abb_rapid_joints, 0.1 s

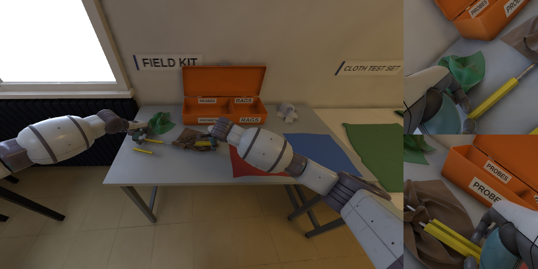R joints 69 33 -63 104 24 -77 58, 739 -60 825, 0 0 -100, 100 4 0, 12, tips 24 34 134, 26 79 136, 8 55 81. L joints 82 59 -77 93 63 -41 18, 774 333 825, 0 0 -100, -93 37 0, 2, tips 24 -41 133, 27 -71 135, 9 -56 79. Torso joints 482. Base. Head 0 45. Camera 196 0 1448, 71 0 -71, 0 -100 0
T_ROB_R: MoveAbsJ [68.9,33.4,-62.9,103.5,24.1,-76.9,58.3], vmax, fine, tool0;
T_ROB_R: g_MoveTo 12.3;
T_ROB_R: Set_thumb [24.1,34.4,133.6];
T_ROB_R: Set_index [26.2,79.4,135.7];
T_ROB_R: Set_middle [8.4,54.9,81.2];
T_ROB_L: MoveAbsJ [81.9,59.3,-77.0,93.0,62.6,-41.4,18.2], vmax, fine, tool0;
T_ROB_L: g_MoveTo 1.8;
T_ROB_L: Set_thumb [24.0,-41.3,132.8];
T_ROB_L: Set_index [27.2,-71.1,135.2];
T_ROB_L: Set_middle [8.8,-55.9,78.7];
Set_torso [482.4];
Set_base [0.0,0.0,0.0];
Set_head [0.1,45.1];

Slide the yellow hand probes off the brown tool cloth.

T_ROB_R: g_MoveTo 0.0;
T_ROB_R: Set_thumb [24.2,38.4,132.3];
T_ROB_R: Set_index [26.9,75.0,134.2];
T_ROB_R: Set_middle [8.4,54.9,81.1];
T_ROB_L: MoveAbsJ [81.8,59.6,-76.8,92.7,62.9,-41.3,17.9], vmax, fine, tool0;
T_ROB_L: g_MoveTo 0.5;
T_ROB_L: Set_thumb [24.4,-44.4,131.5];
T_ROB_L: Set_index [27.9,-67.3,133.4];
T_ROB_L: Set_middle [8.8,-56.1,78.4];
Set_base [-0.1,0.0,0.0];
